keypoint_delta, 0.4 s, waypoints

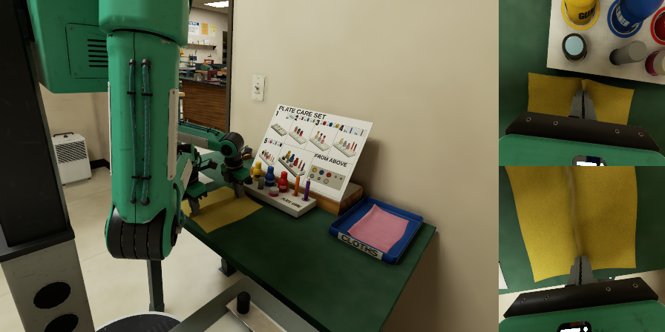R -151 489 777, 14 98 14, 71 0 -70, 2. L -13 488 912, 15 98 15, 70 0 -71, 2. Base. Camera 507, 2 38 93, 100 -6 0

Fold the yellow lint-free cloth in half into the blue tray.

R499462499503500498497500504 L499461499497501503504501496 B500500500
